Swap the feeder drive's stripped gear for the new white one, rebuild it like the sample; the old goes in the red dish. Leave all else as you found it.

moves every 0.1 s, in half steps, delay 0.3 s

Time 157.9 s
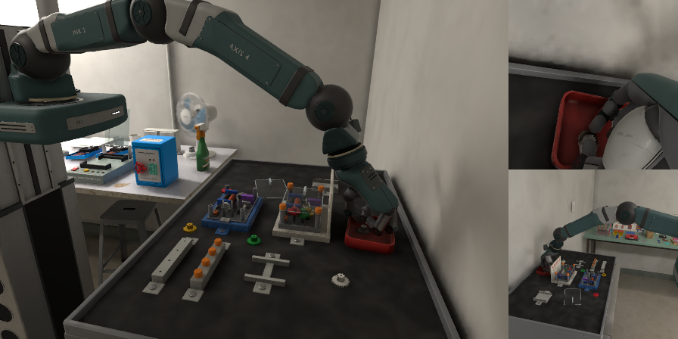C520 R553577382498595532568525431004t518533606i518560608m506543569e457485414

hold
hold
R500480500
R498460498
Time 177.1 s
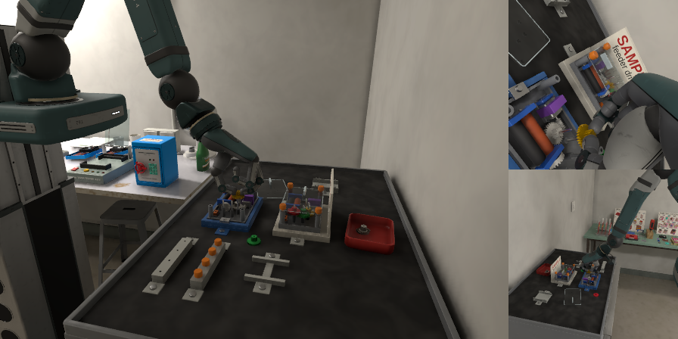C520 R494569395500597474600498491000t518537606i519556607m506545563e431438423

hold
R500514500505500508500t501504499i500495498
R500526500507500516500t501503499i500496498
R502524498507500514500
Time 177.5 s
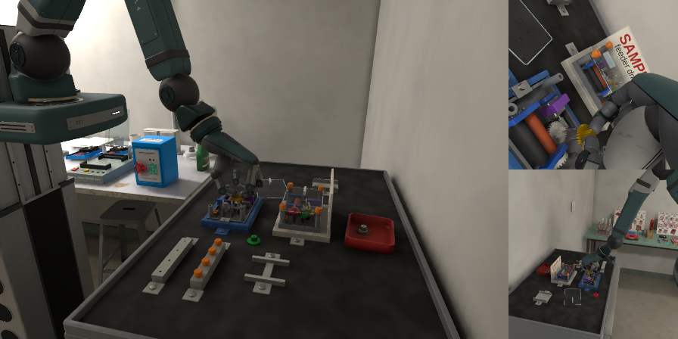C520 R494569395500597474600498491000t518537606i519556607m506545563e431438423

R500516500505500508500t501502499i501497499
R498508500m500500501
Ri500498499
R500502500m500500502
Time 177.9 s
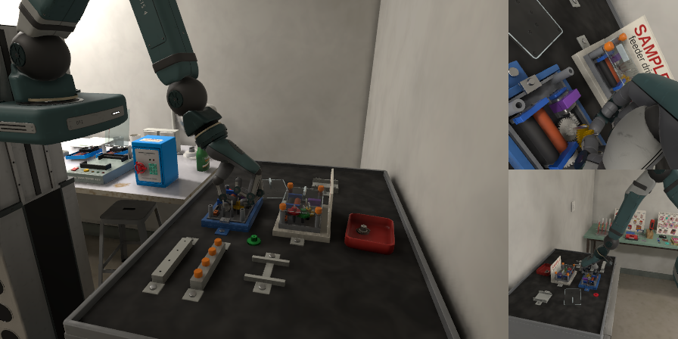C520 R493574395491597478599507491000t518536606i519556607m506545563e434441421

Rt500502499
R500500500500500500500
Rt500501500i500499500m500500499
Rt500499500i500501500
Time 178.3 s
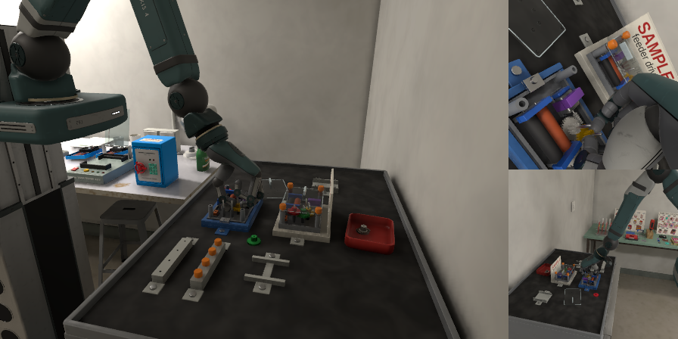C520 R493575395491597478599508491000t518536606i519556608m506544564e434441421

Rt500497501i499503500
Ri500503500
hold
Rt501498500
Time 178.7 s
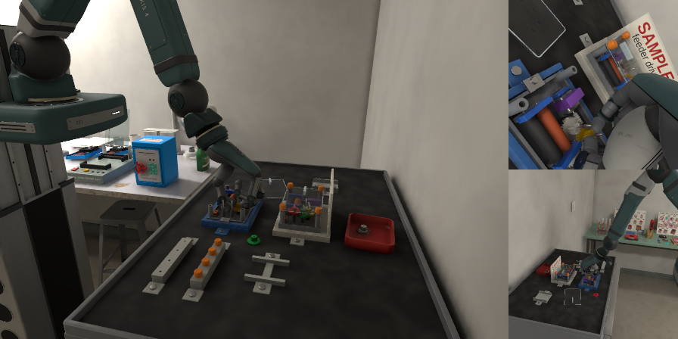C520 R493575395491597478599508491001t518535606i518557608m506544564e434441421

hold
hold
hold
R500484500
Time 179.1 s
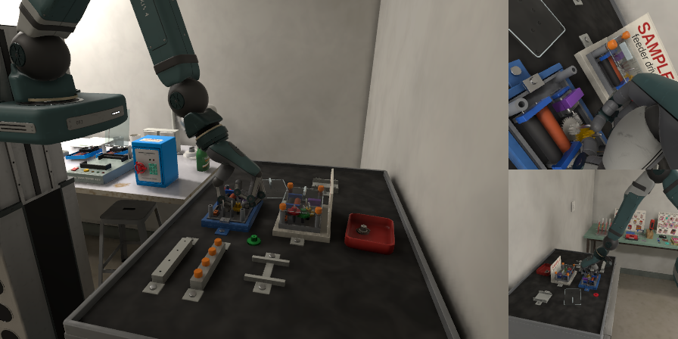C520 R493574395491597478599508491004t518534606i518559608m506544564e434441421

R500466498500502500500t501498500
R501454490504512496500t499500500i500501500m500500502
R504456478509522491500t499501500m500499505
R512468463511528487500m500499507
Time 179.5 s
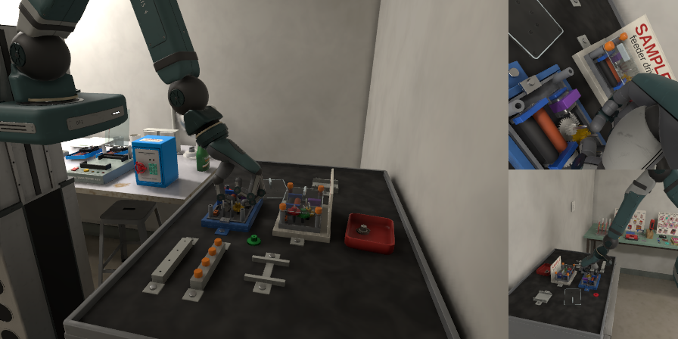C520 R493571395491597478599508490005t519532606i518559608m506544564e432439422

R515482451511532487500m500499507
R514492445511532487500m500500505
R514500443511532487500m500500503
R514508445511530485500
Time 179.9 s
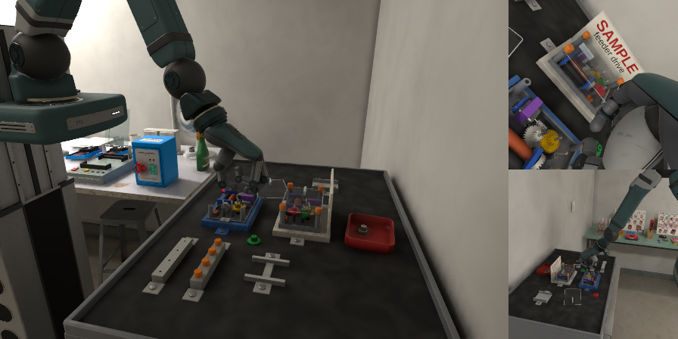C520 R496564388495599487596501471004t518533606i518560608m506543571e428436421

R512518447511530485500m500500501
R509530455511528485500
R506540466511526485500
R503542480509520487500
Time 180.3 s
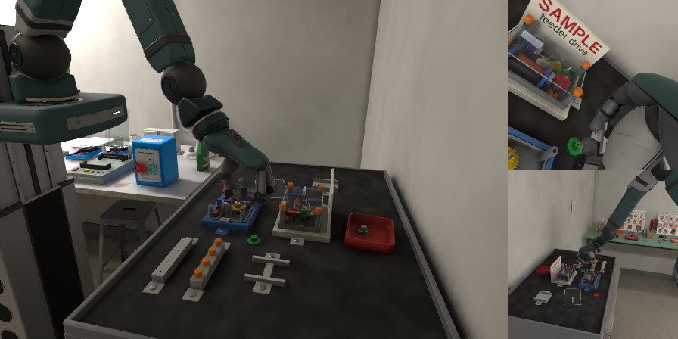C520 R499566377503600497586495450004t518533606i518560608m506543573e430440415

R499536490505514490500
R498520496504508494500
hold
R500502500
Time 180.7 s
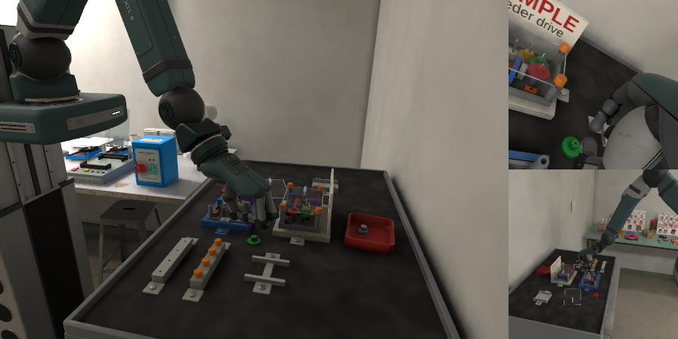C520 R501574373512599502577492436004t518533606i518560608m506543574e434447410

hold
R500502500
R502512504
R504524506500498500500
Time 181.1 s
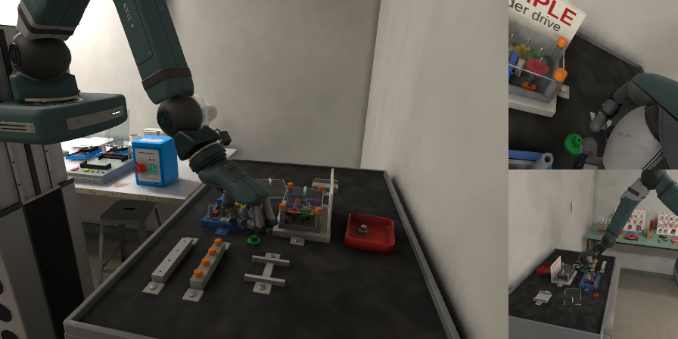C520 R501575373513599503576492435004t518533606i518560608m506543574e435448409

R506524504
R502516502
R500508500
hold
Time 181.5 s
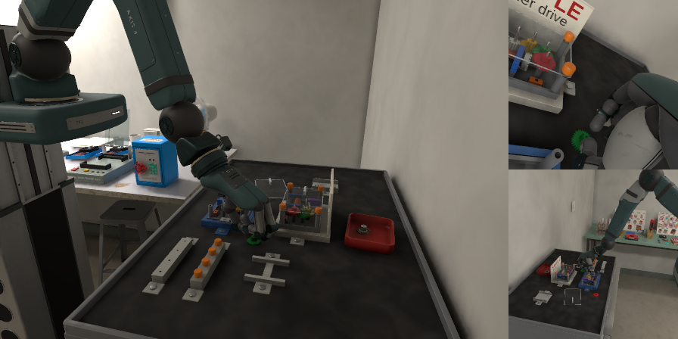C520 R502579373513599503576492436004t518533606i518560608m506543574e437451409

R500500500
hold
Rt499505500i500495500
hold
Ri500495500
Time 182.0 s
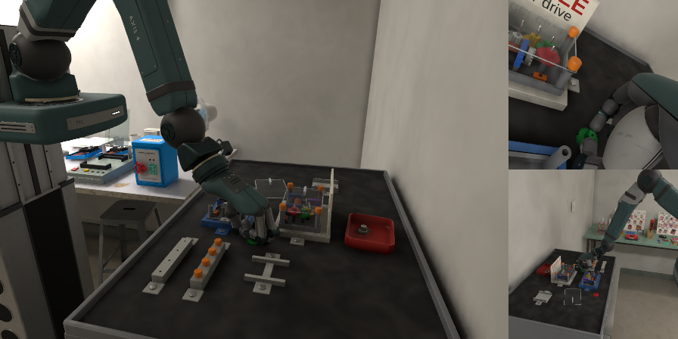C520 R502580373513599503576492436004t518533606i518560608m506543574e437452408

Rt500498500i500499499
Rt501500498i501497497m500500499
Rt501503497i501495496m500500497
R500498500t501505497i501495497
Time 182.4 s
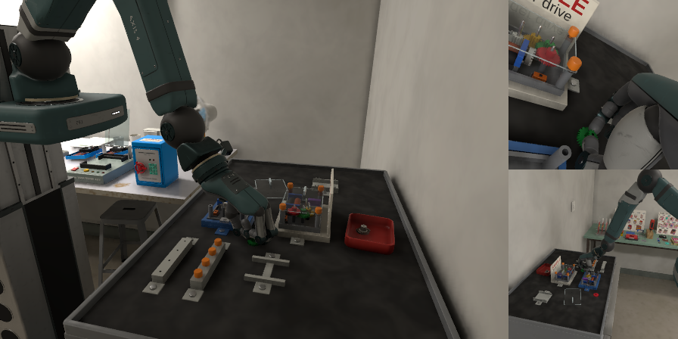C520 R501580373513599503576492436000t517536607i518557609m506543574e437452408

R500486500t501506498i501495498m500500497
R500476500m500500497
R500482500m500500497
R500494500i501494498m500500497
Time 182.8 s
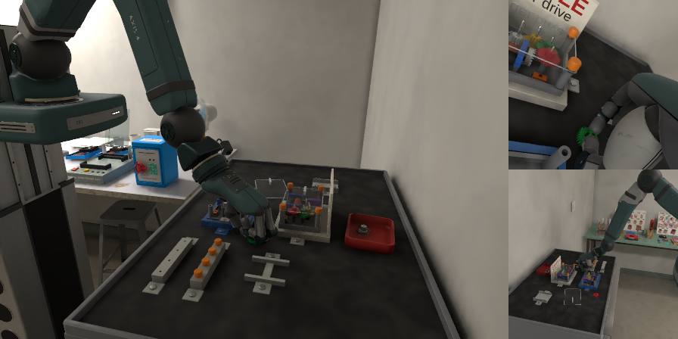C520 R501579373513599503576492436000t518536605i519556607m506543571e437451409

Rm500500497
hold
R500496500m500500497
R498480502
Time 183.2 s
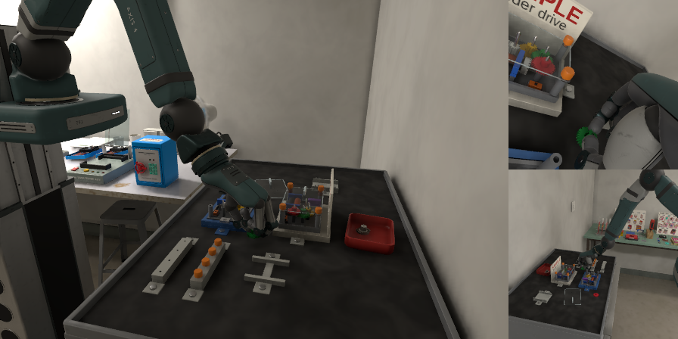C520 R502576373513599503576492436000t518536606i519555608m507543567e436449409

R495464510
R480458533500496500500m500501498
R470460554500494500500
R462476567500492500500
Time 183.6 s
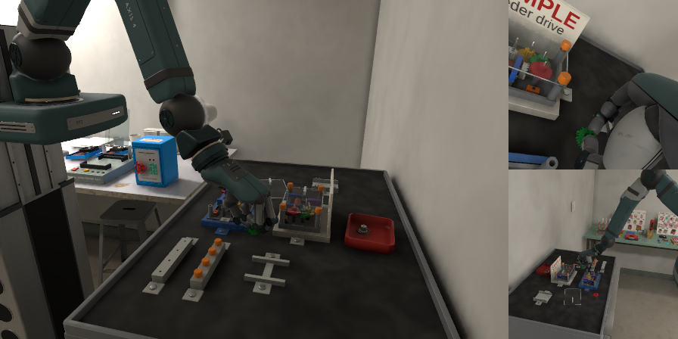C520 R501572374514599503576492436000t518536606i519555608m507543564e434446411

R461494571500490500500
R470504558500492500500
R481506541
R489504521502498502500
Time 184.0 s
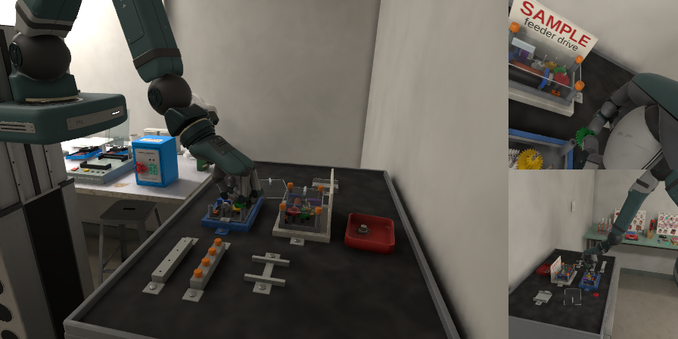C520 R494567386514599503579491440000t518536606i519555608m507544563e429439416

hold
hold
hold
R502504502
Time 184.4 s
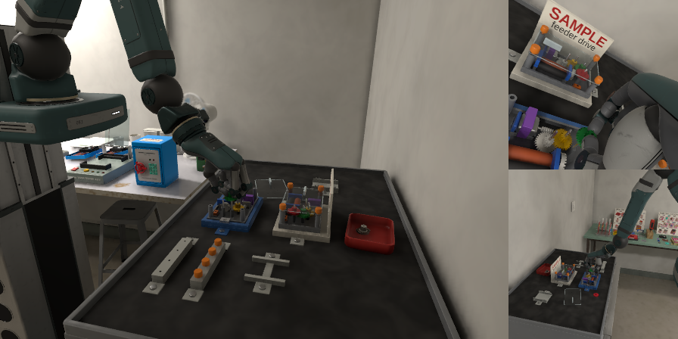C520 R490568393513599504581492442000t518536606i519555608m507544563e428437420

R502508500
R500508500
R500506500
R500504500
hold
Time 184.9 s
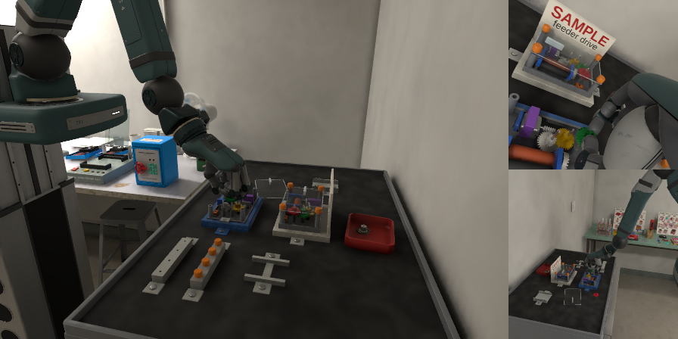C520 R491569393513599504581492442000t518536606i519555608m507544563e429438419

hold
hold
R500510500i500496498m500501500
R500520500t500504498
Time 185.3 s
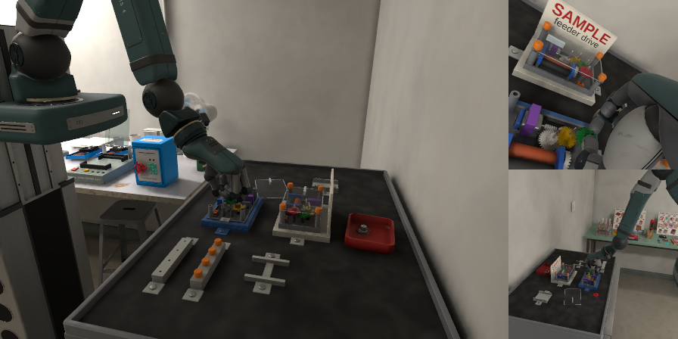C520 R491570393513599504581492442000t518536606i519555608m507544563e429438419

R500518500t500503498i500497498
R500514500t500503499m500500501
Rt500502499i500498499
Rm500499502
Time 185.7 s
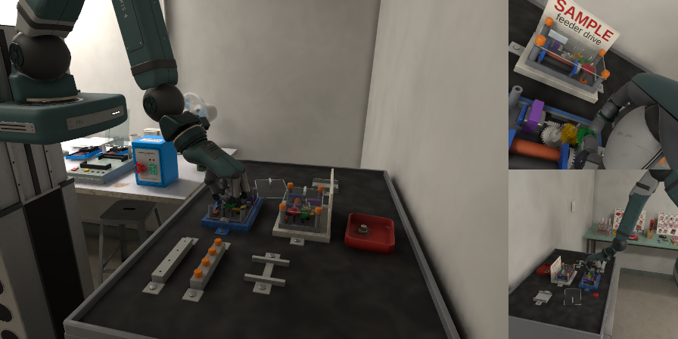C520 R491572393513599504581492442000t518536606i519555608m507545563e431440418

Rm500499502
hold
Ri500498499
Rt500501500i500499500
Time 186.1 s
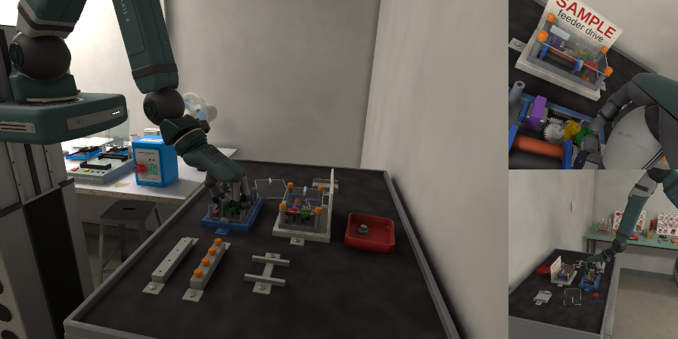C520 R490573393513599504581492442000t518536606i519556608m507544565e432441418

Rt500499500i500501500m500500499
Rt500497501i500503500
hold
Rt500498500
hold
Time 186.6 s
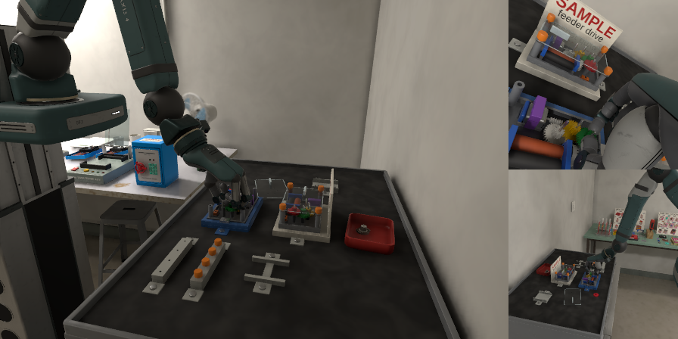C520 R490573393513599504581492442000t519535606i519556608m507544565e432441418

Rt499499499
hold
Ri499502501
hold
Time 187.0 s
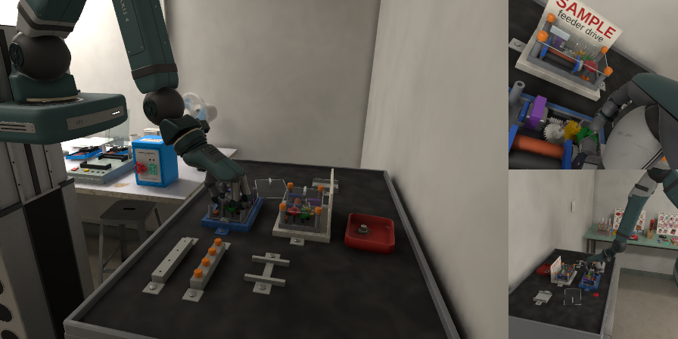C520 R490573393513599504581492442003t519533606i519557608m507544564e432441418

R500498500i499503501
R500484500500500500500i499504500
R500470504t499499500i499504500
R494470530502496500500i500501500
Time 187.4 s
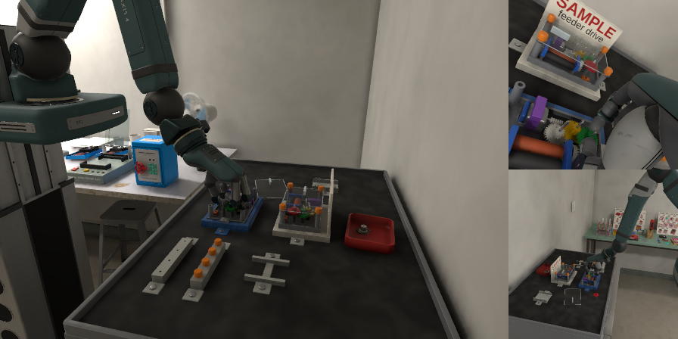C520 R490573393513599504581492442003t519533606i518557608m507544564e432441418

R490478559502492500500t500501500m500500503
R487488579504490498500t500501501m500500506
R486496589506488500500m500499507
R486500593506486500500m500500506
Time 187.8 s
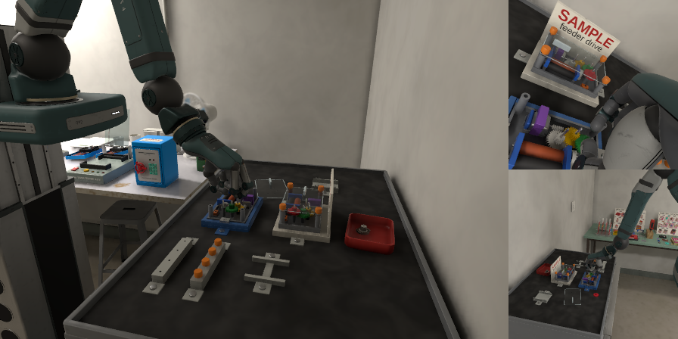C520 R490568397513599505583492444006t518532605i518561608m507544564e429437421

R486504593506484500500m500500502
R488514585504486500500m500500502
R491524571504488500500m500500502
R495530546504492500500
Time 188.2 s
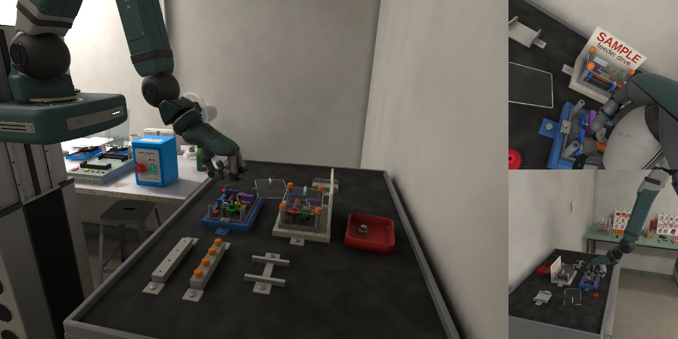C520 R486567416514599510587493452004t518533606i518561608m507543572e427434428

R498530524
R501518510502500500500
R500506504
hold
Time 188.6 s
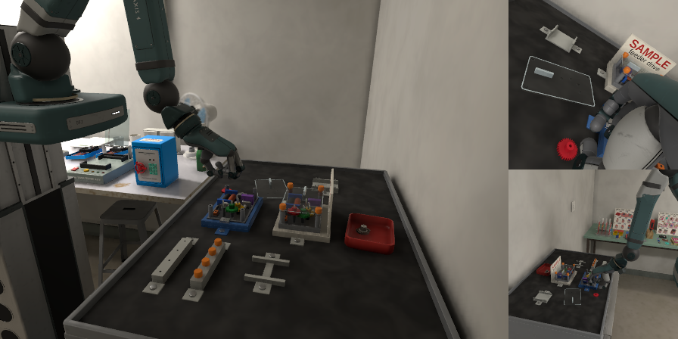C520 R484572428513598513591494459004t518533606i518561608m507543574e432436433

hold
R502512504
R502524506500498500500
R502526506
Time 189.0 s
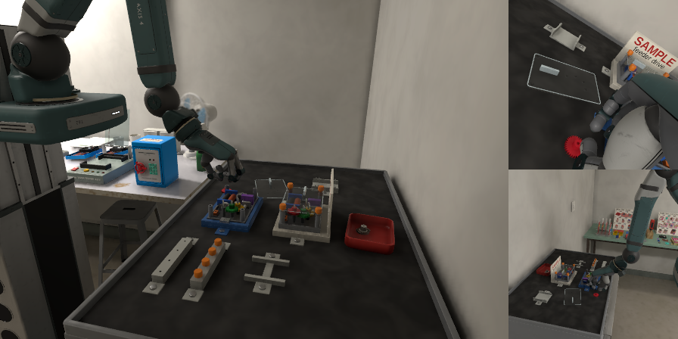C520 R484574429513598514591494459004t518533606i518561608m507543574e434438434

R502522504
R502516502
R500512500
hold
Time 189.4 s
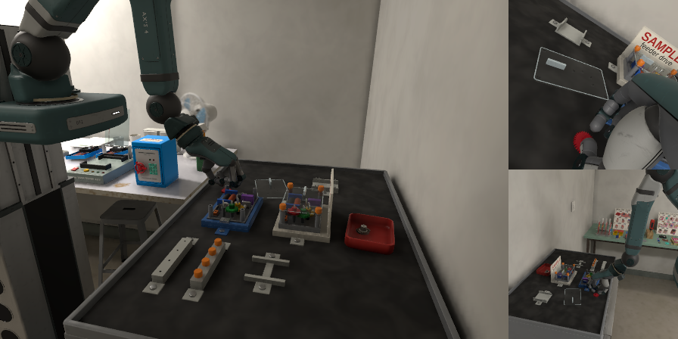C520 R485578430513598514591494459004t518533606i518561608m507543574e438441433

hold
Rt500504501i501495500
hold
Ri501494500
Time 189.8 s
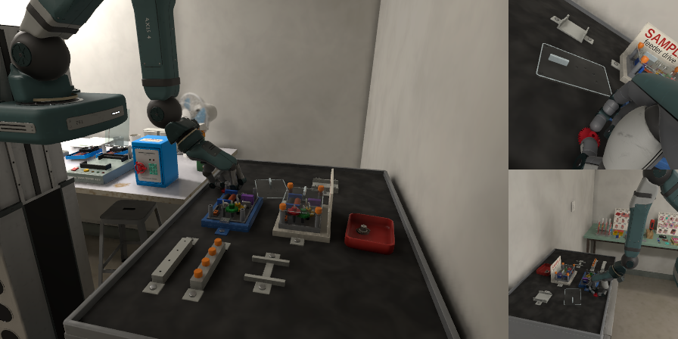C520 R485580430513598514591494459004t518534606i518561608m507543574e440443433

Rt499500500i500500499
Rt500499499i500497498
Rt500502498i500495497m500500497
R500500500t501504497i501493496
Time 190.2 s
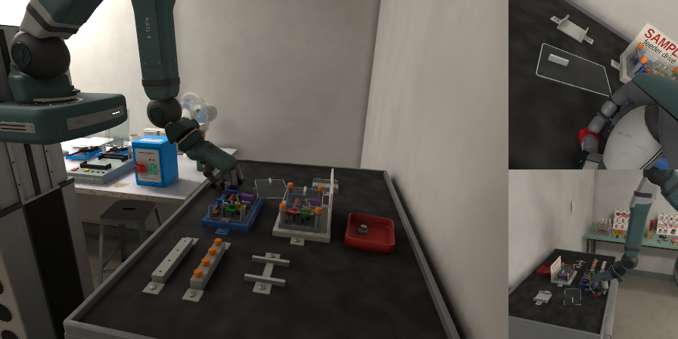C520 R485580430513598514591494459000t518537607i519557609m507543574e440443433

R500488500m500500497
R500476500t500506498i501494497m500500497
R500480500t500504499i501496499m500500497
Rt500502499i501497499m500500497
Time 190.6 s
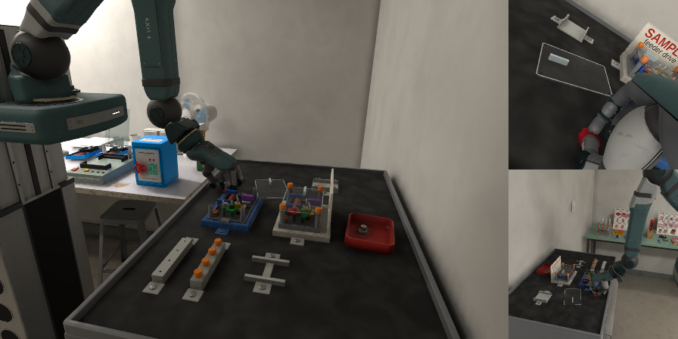C520 R485579430513598514591494459000t518536605i519556608m507543571e439443433

Rm500500497
Rt500502499
R500496500m500501498
R500480496
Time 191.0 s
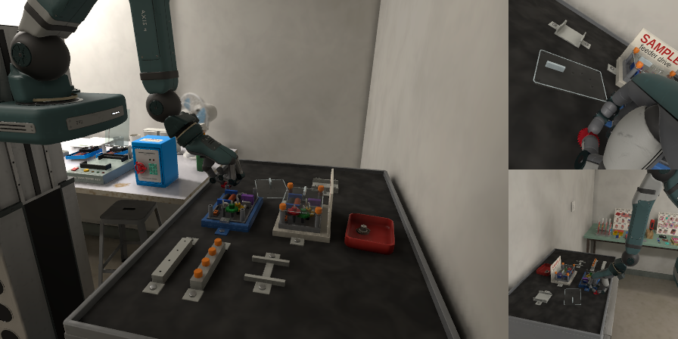C520 R485577430513598514591494459000t518536606i519556608m507543568e437440434

R499464488500502500500
R501456462500510500500
R501460432500518500500
R504476408500522500500
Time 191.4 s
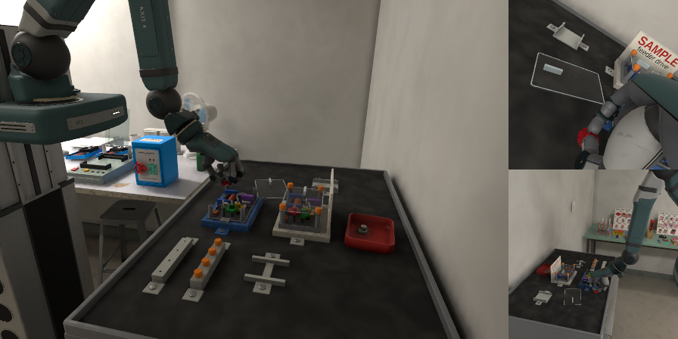C520 R485574429513598514591494459000t518536606i519556608m507544565e436439434

R503492396500524500500
R503498394500524500500
R501500402500522500500t501504499i500496498
R499504422500516500500t501504498m500500499
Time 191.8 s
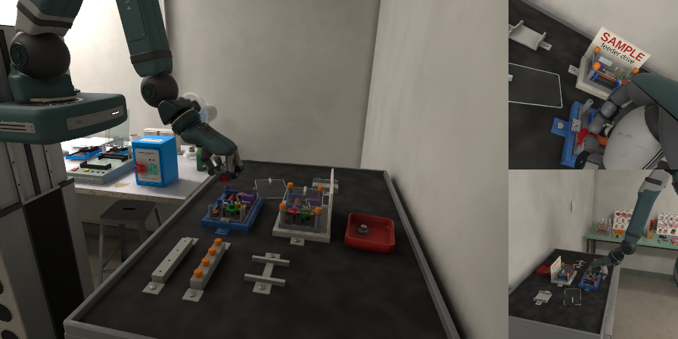C520 R486567411515598512583494445000t518536606i519556608m507544565e427434427

R498506446498510500500t501505498i501495497m500500498
R498504470t501504498
R497502488500502500500t500502499i500497499
Rm500500501
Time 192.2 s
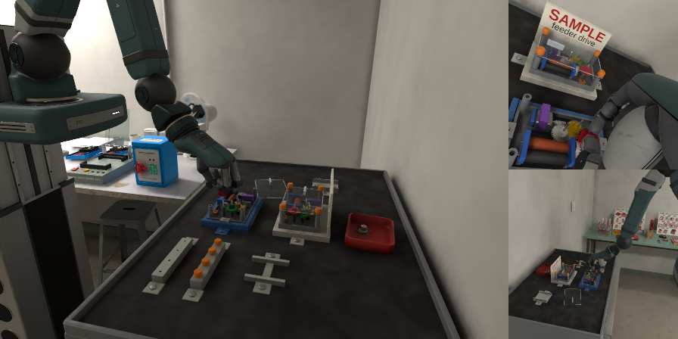C520 R487568395516598510576494435000t518536606i519556608m507544564e427436420

R500500498
Rm500500502
hold
R500502500
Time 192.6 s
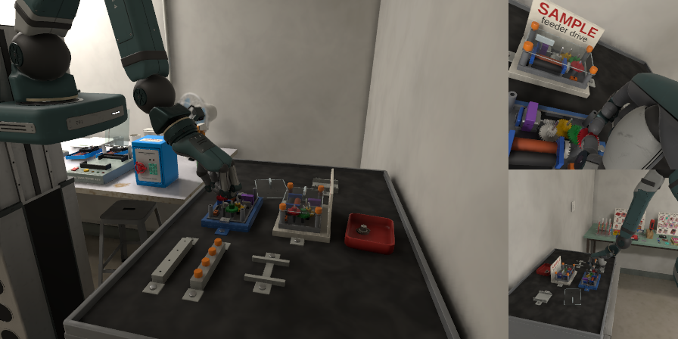C520 R487568394516598510575494434000t518536606i519556608m507544564e427436420

R500504500
R500506500
R500508500
R500506500
hold
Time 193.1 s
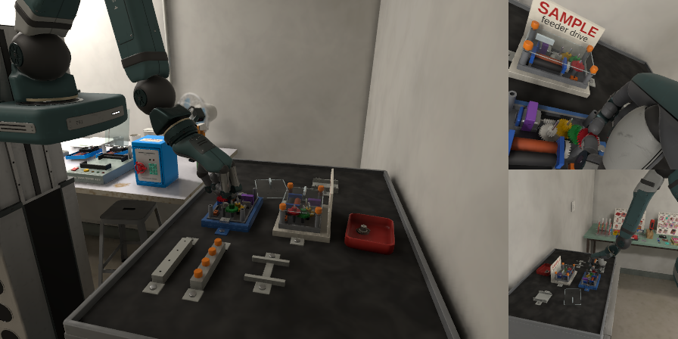C520 R487568394516598510575494434000t518536606i519556608m507544565e427436419

hold
R498508500
R498516500t500501499i500498498m500500501
R500516498m500500502
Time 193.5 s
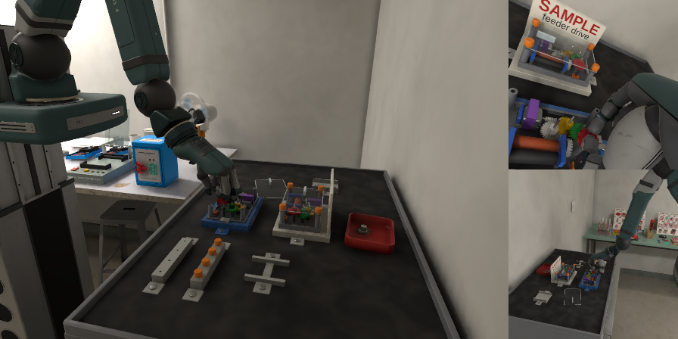C520 R487570394516598510575494434000t518536606i519556608m507544565e428437419

R500512498
R500506500i500498499
hold
hold
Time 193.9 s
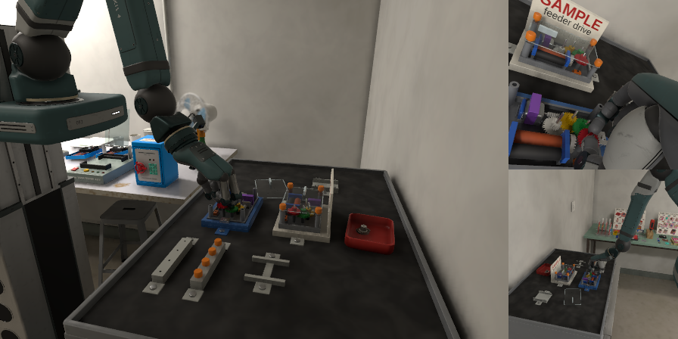C520 R486573394516598510575494434000t518535606i519556608m507544567e430439418

hold
Rt500501500i500499500
Rt500499500i500501500
Rt500496501i500503500
hold
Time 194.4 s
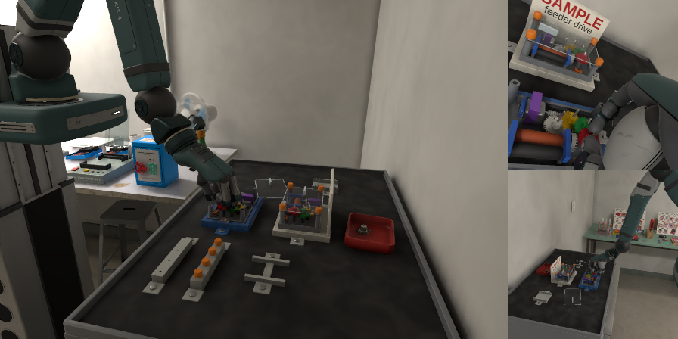C520 R486573394516598510575494434000t518535606i519556608m507544567e430440418

Rt500498500
Rt500501499
Ri499501500
hold
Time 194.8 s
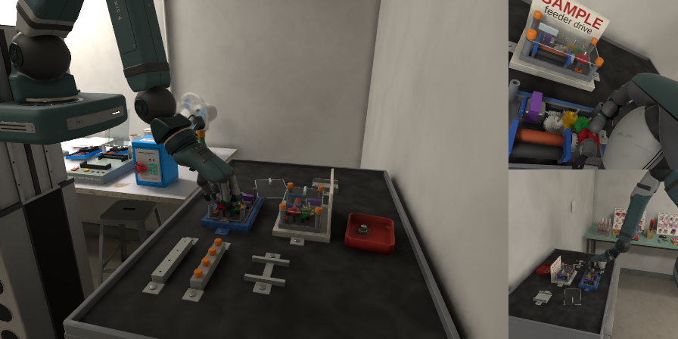C520 R486573394516598510575494434005t518532606i519558608m507544567e430440418

Ri499501500
hold
Ri500501500
R500486500
